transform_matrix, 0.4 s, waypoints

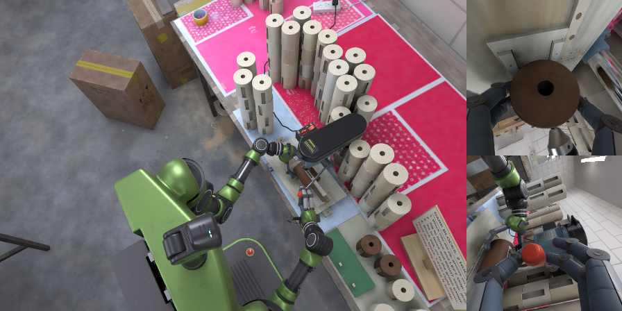R 460 117 986, 42 91 0, 20 -9 98, 24, tips 0 -27 146, 12 21 146, -12 8 142. L 560 243 808, 29 -73 -62, 91 1 41, 74, tips 0 46 145, 12 -46 146, -12 -46 146. Base. Camera 153 -191 2319, 10 41 -91, 86 -49 -13
right matrix: -0.886 0.202 0.418 0.460 0.409 -0.088 0.908 0.117 0.220 0.975 -0.004 0.986; gripper: 0.024; thumb: 0.000 -0.027 0.146; index: 0.012 0.021 0.146; middle: -0.012 0.008 0.142
left matrix: 0.293 0.910 0.293 0.560 0.687 0.013 -0.727 0.243 -0.665 0.414 -0.621 0.808; gripper: 0.074; thumb: 0.000 0.046 0.145; index: 0.012 -0.046 0.146; middle: -0.012 -0.046 0.146
base: 0.000 0.000 0.000

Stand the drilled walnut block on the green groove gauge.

right matrix: -0.768 0.483 0.420 0.479 0.356 -0.223 0.908 0.116 0.532 0.847 0.000 1.054; gripper: 0.020; thumb: 0.000 -0.022 0.145; index: 0.012 0.023 0.147
left matrix: 0.292 0.911 0.291 0.559 0.685 0.013 -0.728 0.240 -0.667 0.412 -0.620 0.807; gripper: 0.059; thumb: 0.000 0.013 0.140; index: 0.012 -0.019 0.143; middle: -0.012 -0.019 0.142
